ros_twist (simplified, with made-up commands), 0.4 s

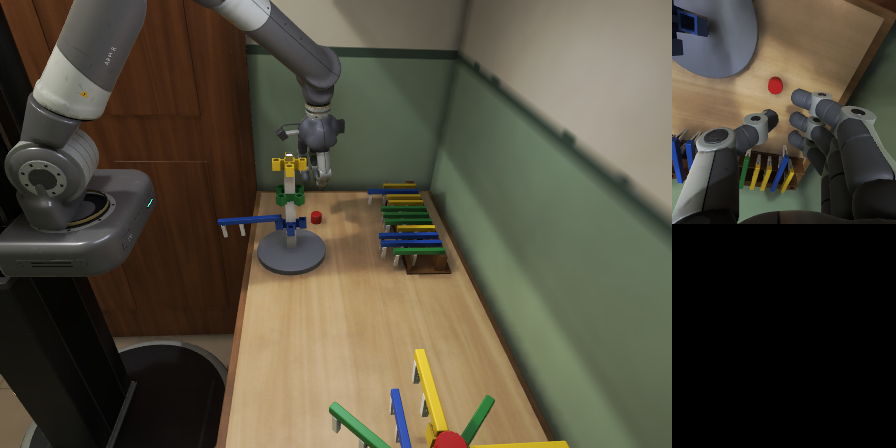R 544 254 146, 3 7 -100, -25 97 6, 13, tips 0 -19 176, 30 17 178, 0 17 178, -30 17 178. Base. Camera 514 -698 675, 7 81 -58, 100 -6 4

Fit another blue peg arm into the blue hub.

twist: {linear: {x: 0.048, y: 0.035, z: 0.013}, angular: {x: 0.00, y: 0.00, z: -0.04}}
gripper: {position: 0.014}
thumb: {thumb_x: 0.000, thumb_y: 0.000, thumb_z: 0.000}
index: {index_x: 0.000, index_y: 0.000, index_z: 0.000}
middle: {middle_x: 0.000, middle_y: 0.000, middle_z: 0.000}
ring: {ring_x: 0.000, ring_y: 0.000, ring_z: 0.000}
cmd_vel: {linear: {x: 0.000, y: 0.000}, angular: {z: 0.000}}
